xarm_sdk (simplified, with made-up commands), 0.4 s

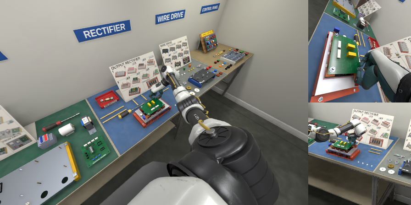R 506 -446 83, 4 8 -100, 48 87 9, 7, tips 17 31 106, 18 62 108, 7 44 74, -10 40 66, -22 39 59. Base. Head -40 48. Camera 52 -57 698, 51 -43 -74, -64 -77 0
arm.set_servo_cartesian([505.7, -446.2, 82.7, 174.9, 0.1, 151.3])
arm.set_gripper_position(59)
arm.move_thumb(17.2, 31.5, 105.9)
arm.move_index(17.8, 62.4, 107.6)
arm.move_middle(6.7, 43.8, 73.7)
arm.move_ring(-9.9, 40.1, 65.8)
arm.move_little(-21.5, 38.8, 59.5)
base.move(0.0, 0.0, 0.0)
head.move(-39.9, 47.8)

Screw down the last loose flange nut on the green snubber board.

arm.set_servo_cartesian([506.5, -445.7, 82.4, 174.9, 0.1, 151.2])
arm.set_gripper_position(22)
arm.move_thumb(17.2, 31.9, 106.2)
arm.move_index(18.0, 55.3, 107.7)
arm.move_middle(6.6, 43.9, 73.6)
arm.move_ring(-10.0, 39.8, 65.6)
arm.move_little(-21.3, 38.8, 59.5)
base.move(0.1, 0.1, 0.0)
